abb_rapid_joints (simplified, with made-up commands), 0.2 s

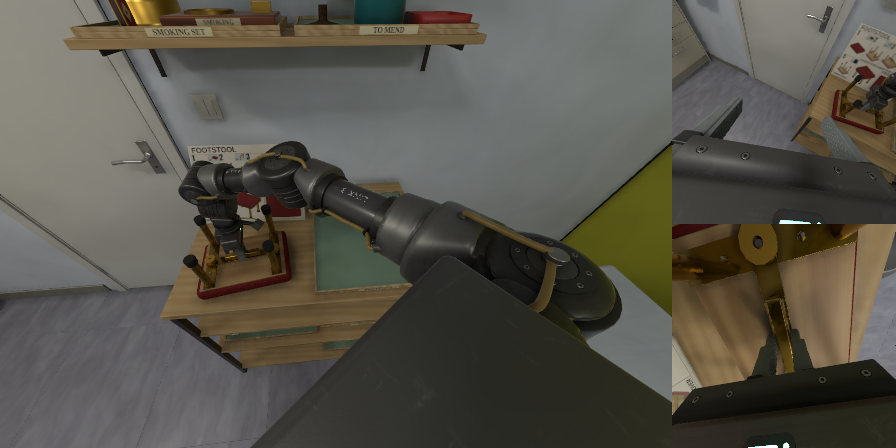R joints 86 0 -109 44 -73 11 72, 644 -110 895, 0 0 -100, -90 44 0, 19. L joints 1 108 27 138 -55 -7 -47, 475 393 1265, 79 -17 -59, -27 -96 -9, 110. Torso joints 791. Base. Head -41 46. Camera 113 -52 1488, 52 -45 -72, -66 -76 0
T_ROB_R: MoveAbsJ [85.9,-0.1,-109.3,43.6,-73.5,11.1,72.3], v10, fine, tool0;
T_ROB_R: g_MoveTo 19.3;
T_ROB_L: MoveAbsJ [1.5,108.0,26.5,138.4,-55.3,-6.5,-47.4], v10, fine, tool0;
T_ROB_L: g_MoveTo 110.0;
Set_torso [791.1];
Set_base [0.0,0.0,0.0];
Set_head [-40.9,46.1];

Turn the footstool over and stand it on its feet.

T_ROB_R: MoveAbsJ [88.4,1.6,-108.4,46.2,-74.8,10.9,71.5], v150, fine, tool0;
T_ROB_R: g_MoveTo 0.0;
T_ROB_L: MoveAbsJ [2.3,107.5,26.4,138.9,-56.0,-6.4,-47.2], v20, fine, tool0;
Set_base [0.2,0.0,0.0];
